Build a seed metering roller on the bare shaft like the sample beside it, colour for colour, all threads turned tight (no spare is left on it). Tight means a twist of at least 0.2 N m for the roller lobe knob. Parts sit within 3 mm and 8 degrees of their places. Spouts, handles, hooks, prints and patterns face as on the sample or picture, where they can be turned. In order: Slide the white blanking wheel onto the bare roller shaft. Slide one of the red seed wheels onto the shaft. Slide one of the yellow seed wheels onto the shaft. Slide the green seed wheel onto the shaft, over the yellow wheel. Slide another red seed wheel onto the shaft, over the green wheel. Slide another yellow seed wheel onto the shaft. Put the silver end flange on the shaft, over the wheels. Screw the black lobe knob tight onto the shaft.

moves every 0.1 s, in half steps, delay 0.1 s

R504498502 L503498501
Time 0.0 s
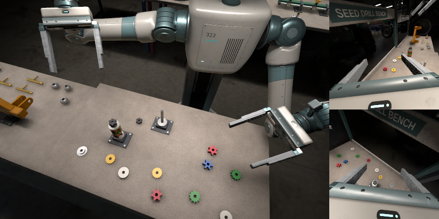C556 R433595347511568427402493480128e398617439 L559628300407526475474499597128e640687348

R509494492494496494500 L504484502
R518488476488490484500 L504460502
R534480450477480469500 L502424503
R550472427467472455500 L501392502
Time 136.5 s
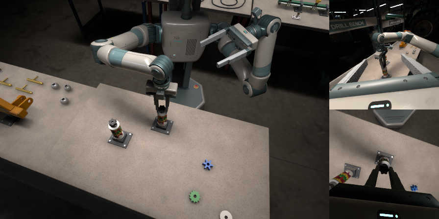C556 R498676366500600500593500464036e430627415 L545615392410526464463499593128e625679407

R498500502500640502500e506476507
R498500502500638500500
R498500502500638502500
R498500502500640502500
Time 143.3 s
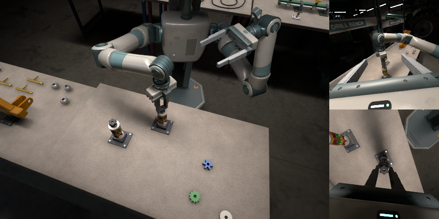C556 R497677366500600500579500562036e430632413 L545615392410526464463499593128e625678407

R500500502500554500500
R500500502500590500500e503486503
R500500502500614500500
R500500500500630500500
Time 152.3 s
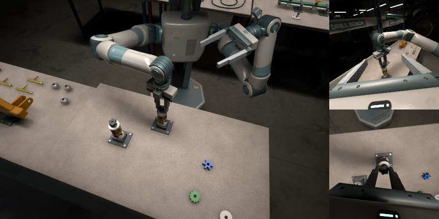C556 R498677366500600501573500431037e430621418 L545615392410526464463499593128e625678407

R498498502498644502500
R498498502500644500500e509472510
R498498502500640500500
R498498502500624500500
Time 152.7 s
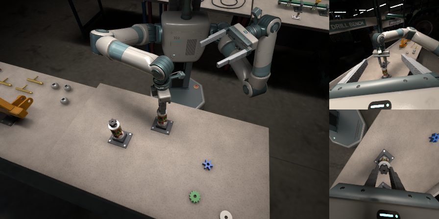C556 R498677366500600500503500400037e431616420 L545615392410526464463499593128e625679407

R498498502500602500500
R498498502500568500500
hold
hold
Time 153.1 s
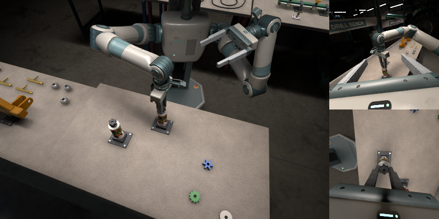C556 R497677366500600500455500411036e432614421 L545615392410526464463499593128e625678407

hold
hold
R500498502500508500527
hold
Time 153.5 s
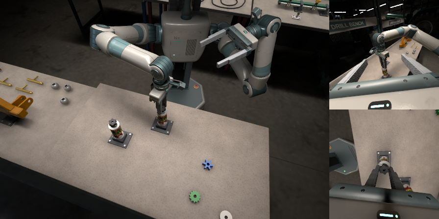C556 R497677366500600500452500412041e432614421 L545615392410526464463499593128e625678407

hold
hold
R500494502
R500482502
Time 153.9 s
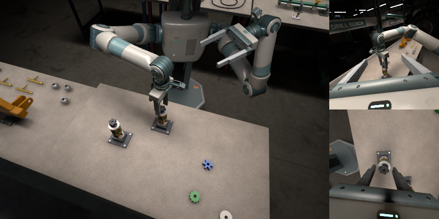C556 R497677366500600500450500414063e432614421 L545615392410526464463499593128e625678407

R500466502498502500500
R498446502494506499500
R493430504487512497500e492464527
R472424513478518495500
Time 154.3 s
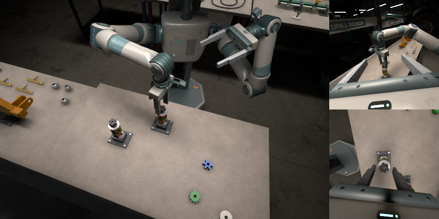C556 R497671366500600498448499415063e432610423 L545615392410526464463499593128e625678407

R449426526473522492500
R427442539472524492500
R418460544473522492500
R424474542476520495500
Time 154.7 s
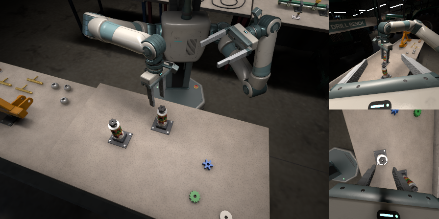C556 R489660370503599483437489423063e418605435 L545615393410526465463499593128e625679407

R434482536483516496500
R453486527487512497500
R468490520491508498500
R482494512
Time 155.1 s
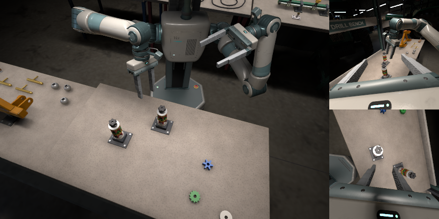C556 R478657376504596472430483431063e407607444 L545615392410526465463499593128e625679407

hold
hold
hold
hold
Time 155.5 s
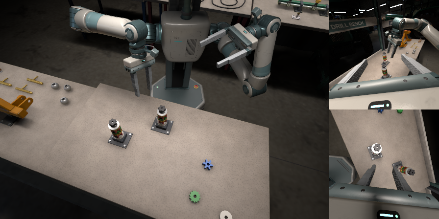C556 R476657377503596471429482432063e406607445 L545615392410526464463499593128e625679407

hold
hold
hold
hold
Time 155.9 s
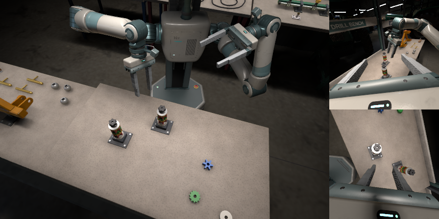C556 R476657377503596471429482432063e406607445 L545615392410526464463499593128e625679407

hold
hold
hold
hold
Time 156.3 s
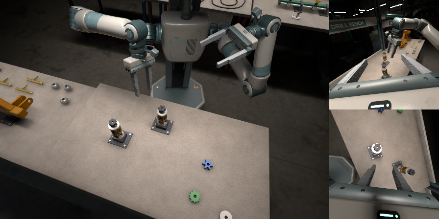C556 R476657377503596471429482432063e406607445 L545615392410526464463499593128e625679407

done
